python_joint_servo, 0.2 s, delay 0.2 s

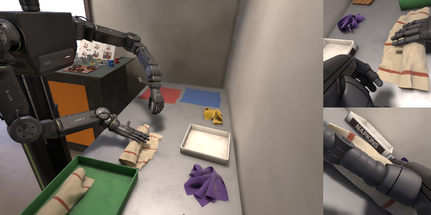R joints 13 13 -63 89 -38 -61 78, 456 1 802, 34 0 -94, 94 1 34, 81, tips 102 1 26, 25 122 80, 4 129 86, -15 120 84, -32 105 70. L joints 70 47 -97 92 85 -43 2, 498 155 913, -26 0 -96, -69 70 19, 32, tips 13 -17 104, 18 -61 105, 3 -62 105, -10 -62 102, -23 -64 92. Torso joints 830. Base. Camera 755 -643 1383, -22 85 -48, 97 26 3
right.servo_j([0.228, 0.233, -1.092, 1.548, -0.665, -1.062, 1.363])
right.gripper.move(0.081)
right.move_thumb(0.102, 0.001, 0.026)
right.move_index(0.025, 0.122, 0.080)
right.move_middle(0.004, 0.129, 0.086)
right.move_ring(-0.015, 0.120, 0.084)
right.move_little(-0.032, 0.105, 0.070)
left.servo_j([1.222, 0.822, -1.688, 1.608, 1.488, -0.749, 0.028])
left.gripper.move(0.032)
left.move_thumb(0.013, -0.017, 0.104)
left.move_index(0.018, -0.061, 0.105)
left.move_middle(0.003, -0.062, 0.105)
left.move_ring(-0.010, -0.062, 0.102)
left.move_little(-0.023, -0.064, 0.092)
torso.move(0.830)
base.move(0.000, 0.000, 0.000)

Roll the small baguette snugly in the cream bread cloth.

right.servo_j([0.229, 0.231, -1.090, 1.532, -0.653, -1.055, 1.366])
right.move_thumb(0.102, 0.001, 0.027)
right.move_index(0.025, 0.121, 0.082)
right.move_middle(0.004, 0.128, 0.086)
right.move_little(-0.032, 0.104, 0.071)
left.servo_j([1.223, 0.822, -1.687, 1.608, 1.490, -0.751, 0.027])
left.move_thumb(0.012, -0.016, 0.105)
left.move_index(0.018, -0.062, 0.105)
left.move_little(-0.024, -0.064, 0.092)
